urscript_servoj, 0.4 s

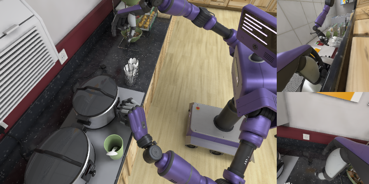R joints 132 -6 -79 34 75 -75 64, 1060 95 278, 18 38 -91, 96 -25 9, 60, tips 26 23 218, 26 141 219, 11 76 130, -17 71 115, -37 69 104. L joints 40 63 -7 97 150 -32 -116, 923 551 67, 93 -29 -24, 3 69 -72, 12, tips 30 -56 195, 30 -109 197, 11 -79 110, -18 -75 98, -39 -74 89. Torso joints 172. Camera 660 1050 925, 17 -60 -78, -96 -28 1
servoj([2.3117, -0.1002, -1.3807, 0.5969, 1.3074, -1.3005, 1.1228]) # right
rq_move(164) # right
set_thumb([0.026, 0.023, 0.218]) # right
set_index([0.026, 0.141, 0.219]) # right
set_middle([0.011, 0.076, 0.130]) # right
set_ring([-0.017, 0.071, 0.115]) # right
set_little([-0.037, 0.069, 0.104]) # right
servoj([0.6964, 1.1052, -0.1178, 1.6853, 2.6191, -0.5528, -2.0162]) # left
rq_move(237) # left
set_thumb([0.030, -0.056, 0.195]) # left
set_index([0.030, -0.109, 0.197]) # left
set_middle([0.011, -0.079, 0.110]) # left
set_ring([-0.018, -0.075, 0.098]) # left
set_little([-0.039, -0.074, 0.089]) # left
set_torso([0.172])

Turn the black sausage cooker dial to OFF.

servoj([2.3120, -0.1013, -1.3803, 0.5947, 1.3078, -1.3004, 1.1214]) # right
set_middle([0.011, 0.077, 0.129]) # right
set_ring([-0.017, 0.070, 0.115]) # right
servoj([0.6986, 1.1033, -0.1202, 1.6861, 2.6159, -0.5516, -2.0142]) # left
rq_move(224) # left
set_thumb([0.029, -0.050, 0.195]) # left
set_index([0.029, -0.114, 0.197]) # left
set_middle([0.011, -0.078, 0.123]) # left
set_ring([-0.017, -0.071, 0.108]) # left
set_little([-0.038, -0.070, 0.098]) # left
